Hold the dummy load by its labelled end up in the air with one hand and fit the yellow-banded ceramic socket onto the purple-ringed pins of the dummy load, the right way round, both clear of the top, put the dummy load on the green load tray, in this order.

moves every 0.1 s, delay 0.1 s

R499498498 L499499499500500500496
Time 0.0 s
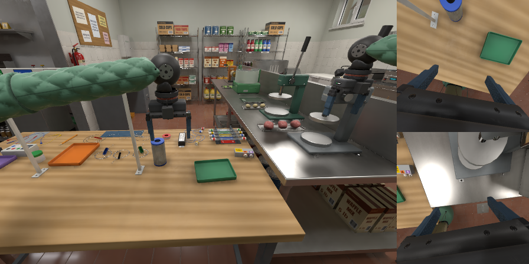C527 R635555393500600500599500513110e673503271 L474567366500600500599500513110e357530323

R494501500500498500500 L505500503500501500500
R487505503500494500494 L515502509499502500493
R478512506500490500500 L528505518497503501500
R470519509500487500491 L539507526496505501494
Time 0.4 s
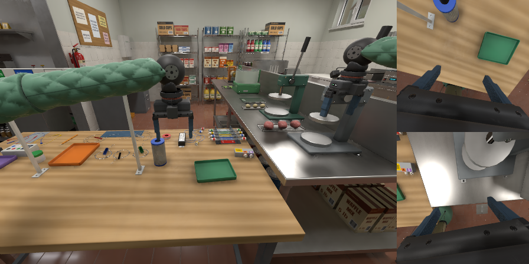C527 R630558395500600500598500521105e672502275 L480568371499600498599501510099e364530328

R464522511500484500500 L546508531496506501500e555505533
R463521511501483500496 L546508531497505501493e556505530
R463519510501483500500 L546508530497505501500e557506527
R463520510501483500496 L547508530497506500493e560509526
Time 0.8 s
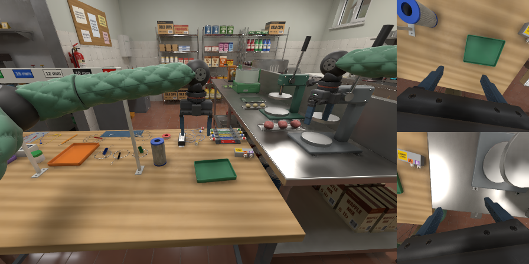C527 R615568399500600500590500544097e666499283 L500573384497600491600503502086e386531339

R463520510500484500500 L544508531497506500500e560510523
R463521510500484501497 L541509533497506501493e559511519
R462521511500483501500 L536512536497506501500e560513517
R464522511501483500496 L529515541497506500493e557516514
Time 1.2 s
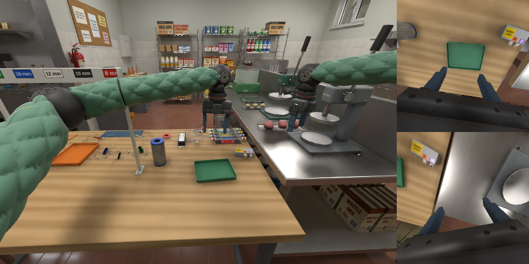C527 R599578404500600499577500564090e659498295 L518577399494599485600505493072e409535347

R462521511501483500500 L521518546497505500500e556518512
R462520511501483501497 L513520548497505500493e556518510
R463520511500484501500 L507521549497506500500e556518507
R464521511500484500496 L502523548497506500493e557521505
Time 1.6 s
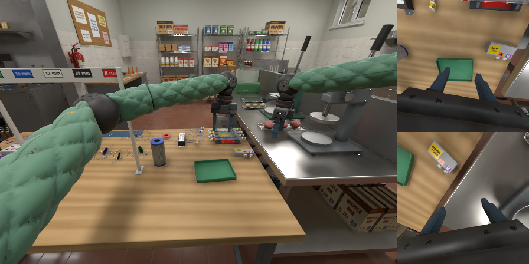C527 R583588410500600500558500581083e651497307 L525586420493598479599504484058e430540351

R464521511501484500500 L492522542497506500500e549521503
R463521511501483500496 L479523536497506500493e538521502
R462521511500483500500 L466524532497505500500e528521502
R462521511500483500497 L457524528496505500493e521521500
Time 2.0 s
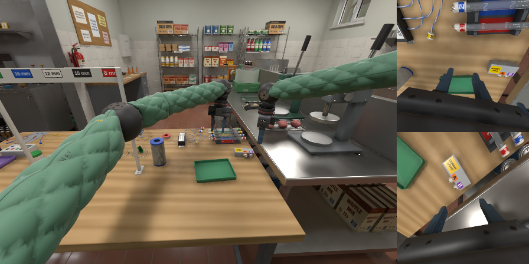C527 R568598415501600499536500593075e640499319 L518597436491596474597502476044e442547351

R464520511501484501500 L453524524496506500500
R465521511501484501500 L451524523496506500497
R469518509500486500500 L458520519497505500500
R476514506500489500500 L468516512498503500500
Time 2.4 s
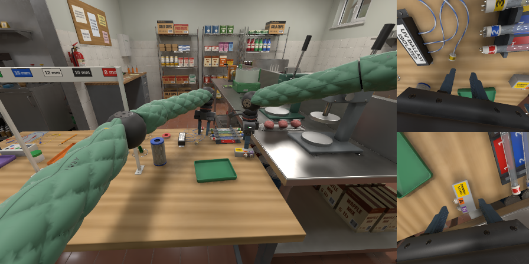C527 R554607420501600500514500599072e631502330 L500607446490594468595500469034e443554352

R484507503501493501500 L478509506499502501500
R493501500501497501497
R499498499500499500497
R500498499500500500497
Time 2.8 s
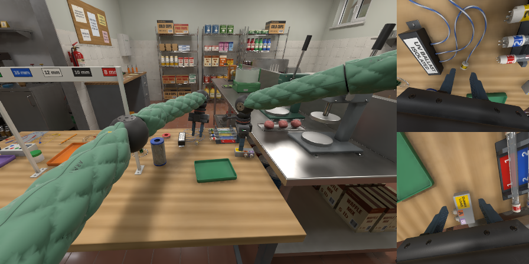C527 R550609421500600500507500600072e628504332 L495610448488594467594500467034e444555351

R499499499
L498500497
R499498499500500500497
R499498499500500500497
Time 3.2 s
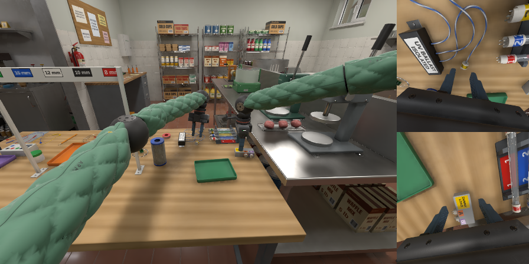C527 R550609421500600500508500600071e628504332 L495610449488594468594500467034e444556352

hold
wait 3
R499497498
R499496498
R498496498
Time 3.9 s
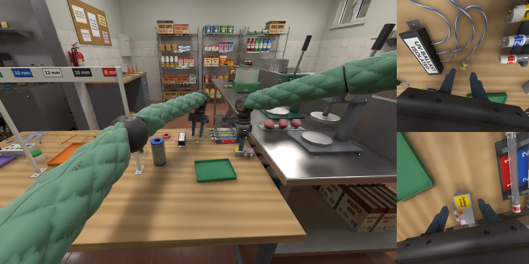C527 R550609421500600500507500600069e628504332 L495610449488594468594500467034e444556352

hold
hold
hold
R500503498 L499502496500502500500
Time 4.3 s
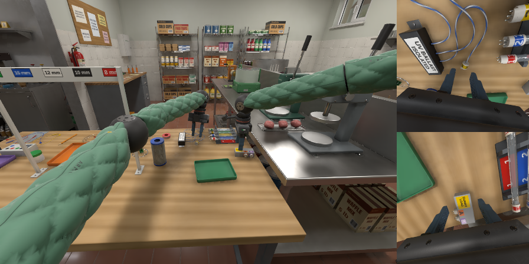C527 R550609421500600500507500600069e628504332 L495610449488594468594500467034e444556352

R501507498500501499500 L499506494499503500500
R502511499500502499500 L500511493498504500500
R501513500 L500513493498505500500
R501514499500501500500 L500513494499504501500
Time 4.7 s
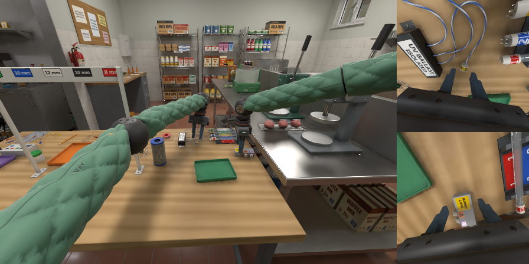C527 R551614421500600500509500600069e628505334 L495614447486593466592500461034e445558352

R500512499 L499510495499502501500
R499510499 L499508495499501500500
R499509499 L499508496
R499507498 L498507497
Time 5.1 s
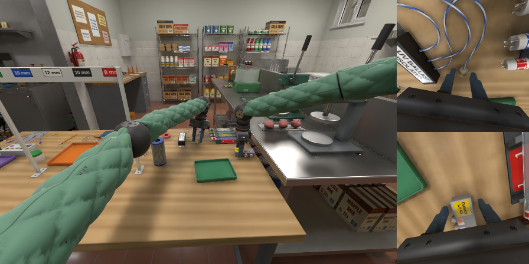C527 R551619421500600500510500600069e627507335 L495619447485593465591500459034e445561352

R500505498 L499505496
R500501499
R499499499
hold
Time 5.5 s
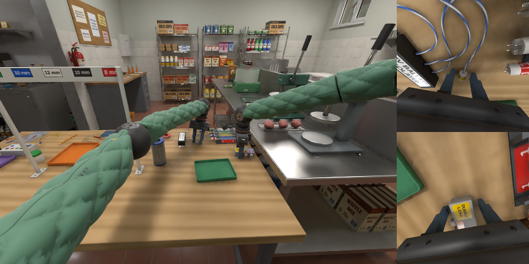C527 R551621421500600500510500600069e627508335 L495620447485593465591500459034e445562352

R499498499501500500460 L499499497501500500466
R500498499501500500460
R500498499500500500460
R499498499500500500460
R499498499500500500490
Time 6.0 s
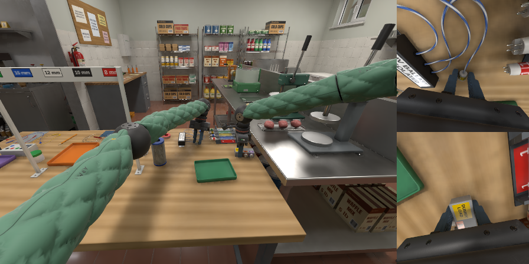C527 R551621421500600500510500600044e627508336 L495621447485593466591500459018e445562352

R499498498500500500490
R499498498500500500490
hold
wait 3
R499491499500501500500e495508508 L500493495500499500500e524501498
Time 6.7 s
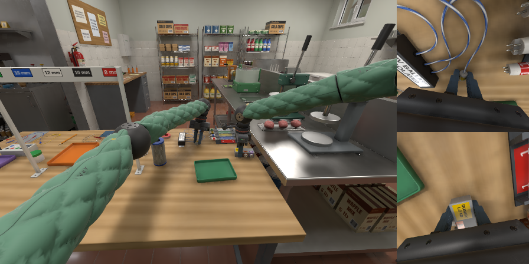C527 R551621421500600500510500600044e627508335 L495621447485593466591500459018e445562352

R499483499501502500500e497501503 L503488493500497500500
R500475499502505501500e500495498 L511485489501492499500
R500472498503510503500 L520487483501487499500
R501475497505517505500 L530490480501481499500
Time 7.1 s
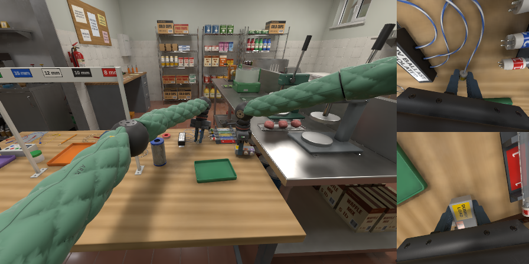C527 R551616420499600501513499599044e628506333 L498618445487593466593500465019e443559352

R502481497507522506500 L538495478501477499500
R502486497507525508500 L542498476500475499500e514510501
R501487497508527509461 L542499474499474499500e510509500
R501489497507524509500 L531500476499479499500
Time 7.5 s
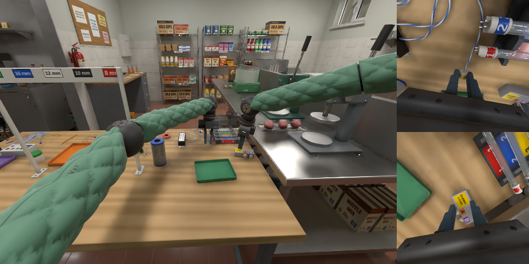C527 R552607420491599513547493588034e635500325 L516615436500593464600500500019e439560352

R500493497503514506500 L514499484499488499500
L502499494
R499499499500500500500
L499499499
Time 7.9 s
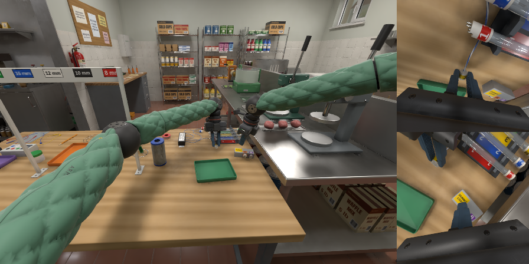C527 R552605420487597519562493578000e637499323 L522615431506593464599500515019e437561352

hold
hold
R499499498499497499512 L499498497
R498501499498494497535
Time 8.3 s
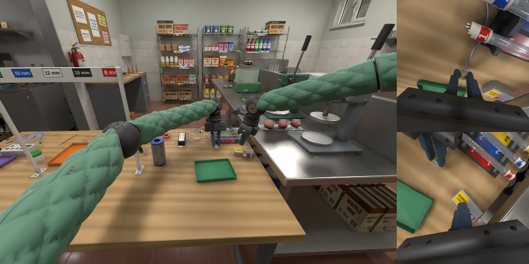C527 R552605419487597520562493578000e637499322 L522615431506593464599500515019e437561352

R498502500497491496500
R498502501496488495540 L499499499
R498503500495487495531
R498503499495487495524
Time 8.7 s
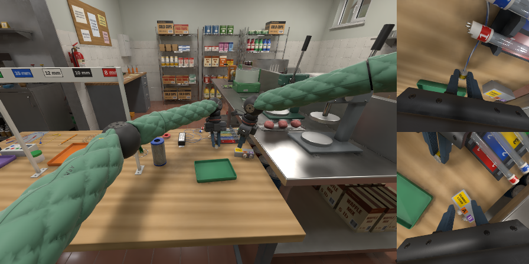C527 R552607420490599514551493586046e635500325 L522616431506593464599500515019e437561352

R499504500496487496500
R498504500496488496500
R498505500497489496500
R498506500497491496500
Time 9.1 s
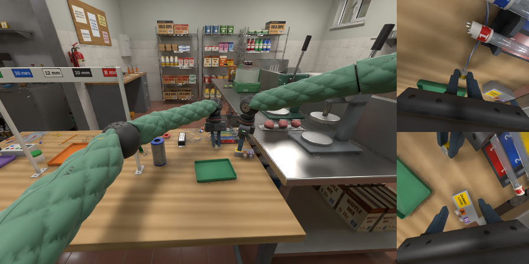C527 R551609420495600505532497595070e631503330 L522615430506593464599500515019e437561352

R499508499497492497500
R499509499498493497500
R500511499499495498500
R499512499499497499500
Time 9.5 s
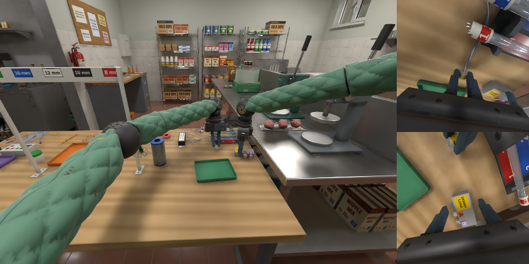C527 R551614420499600501521499598070e628505333 L522616430506593464599500515019e437561352

R499513499
R499513499
R499509499
R499505499
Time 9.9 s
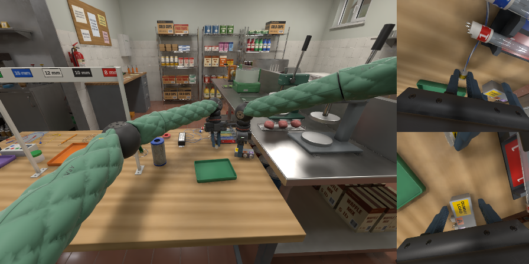C527 R551620421500600500519500598070e627508335 L522616430506593464599500515019e437561352

R499501499
hold
R500498498500500500460
R500498498500500500460
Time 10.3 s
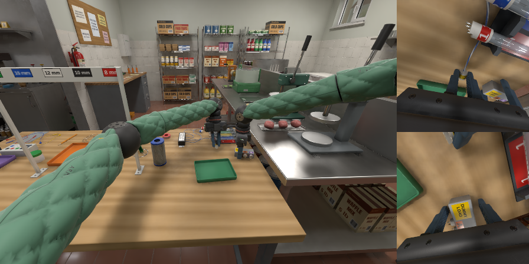C527 R551621421500600500519500598070e627508335 L522615430506593464599500515019e437561352

R499498499500500500460
R499498499500500500460
R499499499500500500490
R499499499500500500490
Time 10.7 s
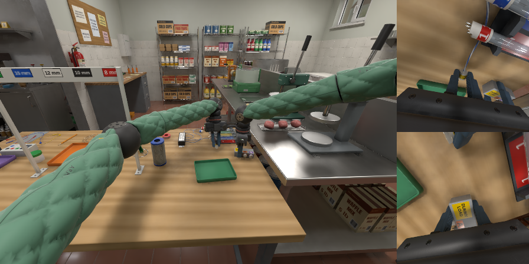C527 R551621421500600500519500598044e627508336 L522615430506593464599500515019e437561352

R499499499500500500490
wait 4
R499491499
R500484499501502500500
R500476498502505501500
R500472497503509502500
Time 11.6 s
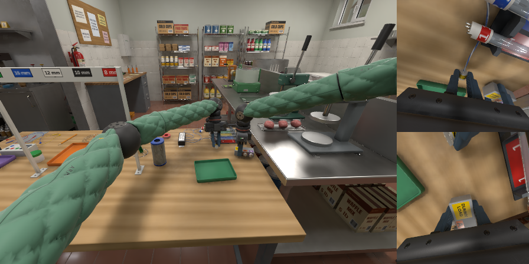C527 R551617421499600501521500598044e628506333 L522616430506593464599500515018e437561352

R500474497505515503500
R501480497507520505500
R502485497508524508500
R502487497508525510500 L500499498
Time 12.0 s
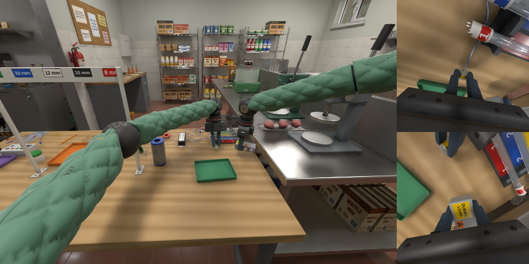C527 R551609420495600508540495591044e632501329 L522615430506593464599500515018e437561352

R502487497507526510500 L501500497500499500500
R501486496507526511500 L502500495500497500500
R501486496506526512500 L505502492500494500500
R501486496506526514500 L509504489500492500500
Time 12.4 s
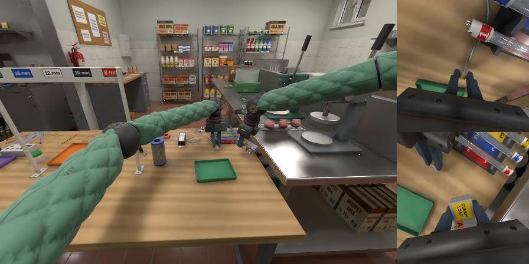C527 R552604419485596524576495565044e639497319 L523616429507593464598500518018e435562352

R502487496505526515500 L510507489500492500500
R502486496504526515500 L509508489499493500500
R502486497504525516500 L505506492499495499500
R501486496504524517500 L502503496500497499500
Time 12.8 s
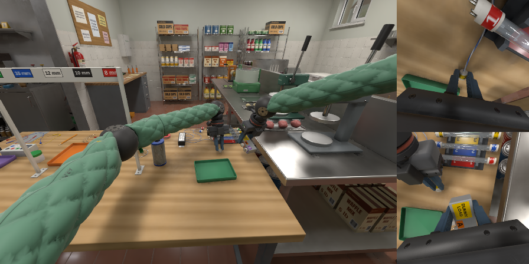C527 R553599418476589538594511532044e644493311 L527620425510593464596500528018e433565352

R501486496503523518500
R502486496502523519500
R502487496501522520500
R502487496501520520500
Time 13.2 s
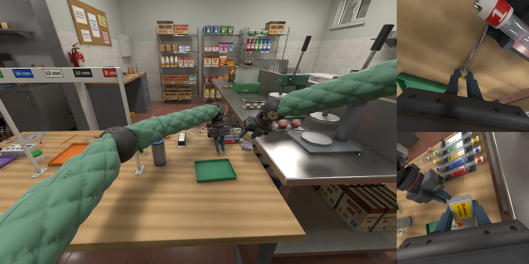C527 R554594417469581550594533504044e647491306 L527620426512593464595500530018e433565352

R501489496501516517500
R501491497501512512500 L499500498500500500510
R500495497500507507500 L499500498500500500505
R499497498
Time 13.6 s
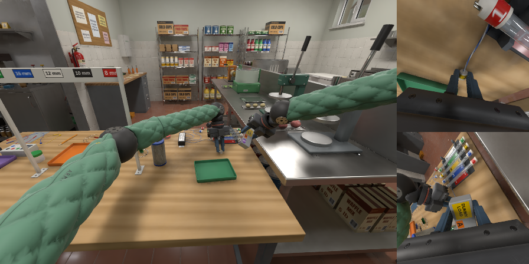C527 R555590417464572559582555483044e653494301 L527620426511593464595500530018e433565352

hold
R498497498501500500500 L499497498499500500500
L499496498493500498500
L500497498486501495500
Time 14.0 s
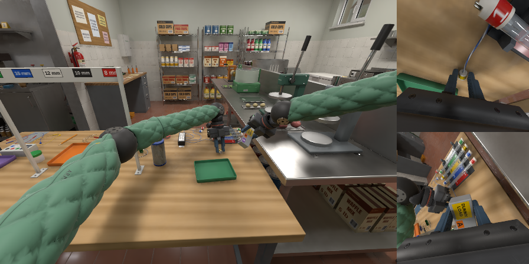C527 R555590416463571560580557482044e655495300 L527620425512592462595500530023e435566352

R499499499 L500499498483500494500
L500499497483500495500
L498498497489500497500
R499498498
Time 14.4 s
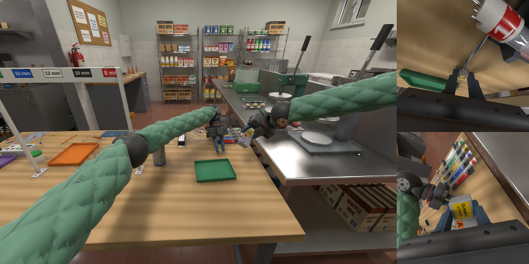C527 R555590416463571560580557482044e654495300 L527620425518581444595500530023e443571352

hold
hold
hold
hold
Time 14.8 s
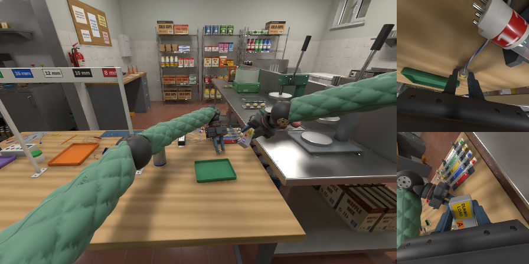C527 R555590416463571560580557482044e654495300 L527620425518579441595500530023e445572352

hold
R500499498 L500498497
hold
L499498497
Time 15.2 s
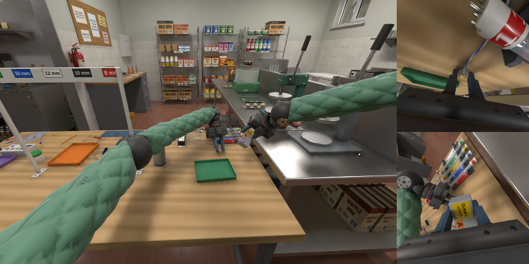C527 R555590416463571560580557482044e654495300 L527620425518579441595500530023e445572352

hold
hold
L499498498500500500477
hold
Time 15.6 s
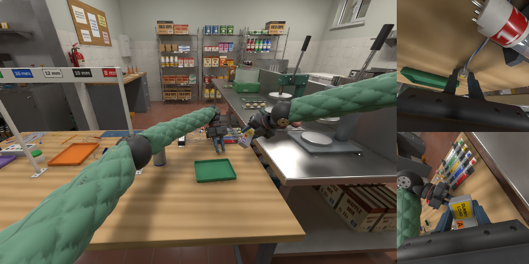C527 R555590416463571560580557482044e654495300 L527620425518579441595500530023e444572352

hold
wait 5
L498498498
hold
hold
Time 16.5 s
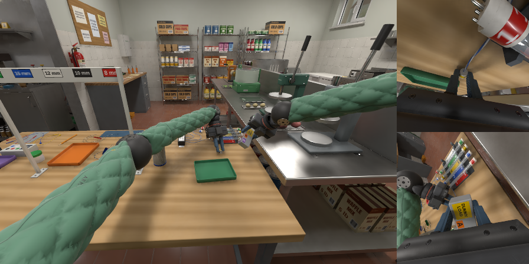C527 R555590416463571560580557482044e654495300 L527619425518579441595500530018e444572352

L499498497
hold
R498498499 L499497498
R496499502 L499491499e518495498
R494500506 L498484499500499501500
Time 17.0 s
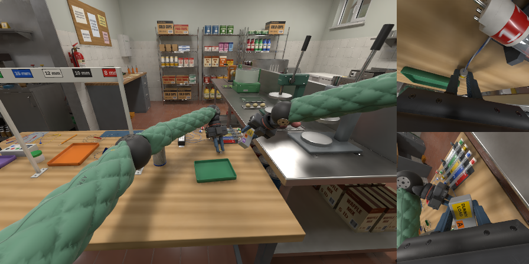C527 R555590417463571560580557482044e654495301 L527619425518579441595500530018e444571352

R491500510 L497476499501496503500
R489501514 L497470498501492506500
R488501515 L496470498501487510500
R488501515 L495473497500482514500
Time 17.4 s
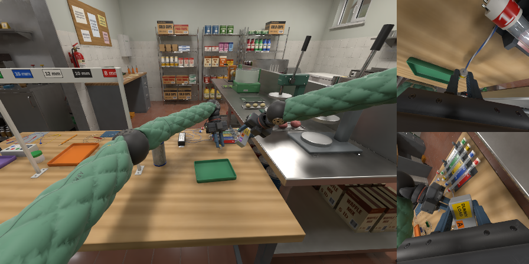C527 R552592422463571560580557482044e648494307 L526609425518581443592506538018e441565352

R489500513e488502517 L494474499500479516500e507480500
R490500513e482502521 L494472502501477518500
R491500511 L497470509502476518500
R490500510 L500470513502475517500
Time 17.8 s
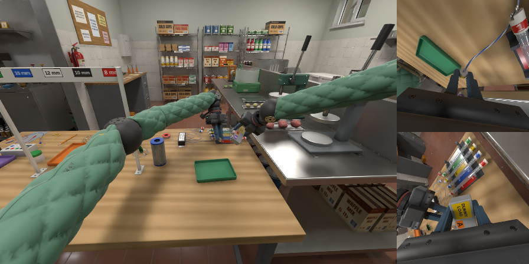C527 R548592428463571560580557482044e643493312 L525598426514585449572527564018e440553352

R492500508 L499475509502475516500
R494500507 L495480502503476516500
R494499505 L487482493504475516500
R495498503 L484485486503475514500e481485499
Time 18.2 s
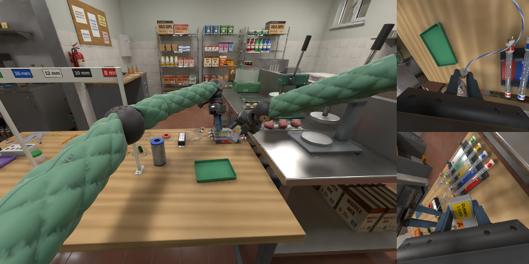C527 R545593432463571560580557482044e640493315 L524590429511589456540537584018e441547351

R496498501 L487488487503478512500
R498499500 L496489491502481510500
R500499500 L506496494501487507500
R500499500 L512503495501493504500
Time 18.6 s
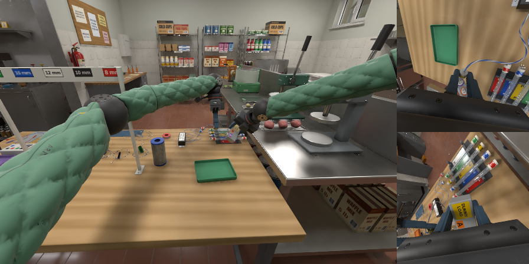C527 R544593434463571560580557482044e639493317 L521584425507593463501537593018e432539351

L512506496501497502500
L508505496
L503502497
R498498498
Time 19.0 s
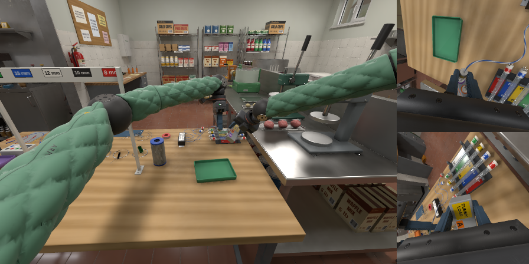C527 R544593434463571560580557482044e638493317 L525587424506593464496536593018e434540350

hold
hold
L500499498500499500500
hold
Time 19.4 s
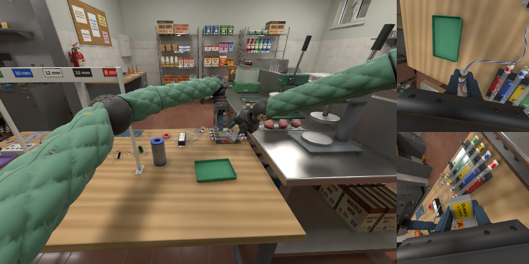C527 R544593434463571560580557482044e638493317 L525587424506593464496536593018e434540351

hold
R498498497 L498498499
hold
hold
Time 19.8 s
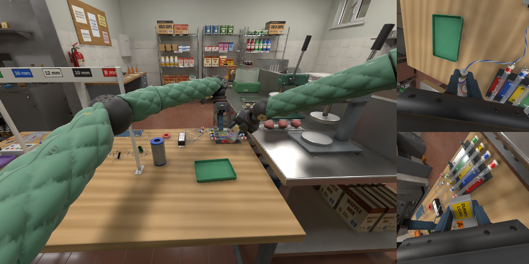C527 R544593434463571560580557482044e638493317 L525587424506593464495536593018e434540351

hold
L501500498500500501500
L502501498501500503500
L504502498501501503500
L504503498
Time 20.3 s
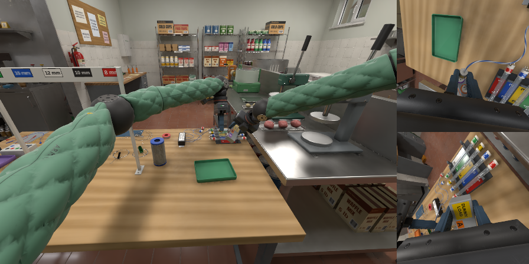C527 R544593434463571560580557482044e638493317 L526588424503593465495536593018e436540351

L504503497500500501500
L503501497
L503501497
R499498498500501500500 L503501498
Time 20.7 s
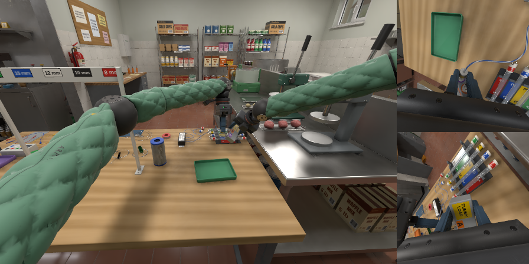C527 R544593434463571560580557482044e638493317 L528590423502593464494536593018e438541351

R498497499500501501500 L503501498
L502501497
R497497498500501502500 L502501497
L502501497500500499500
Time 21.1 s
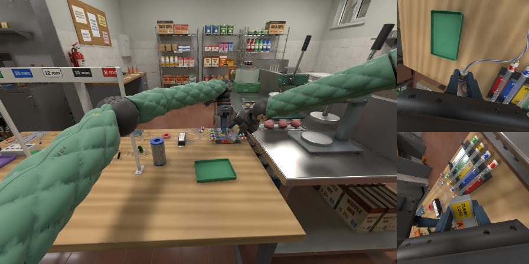C527 R544593434463571560580557481044e638493317 L529591423502593464494536593018e439541351

hold
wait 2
L501500498
L503501497
L504502497499499499500
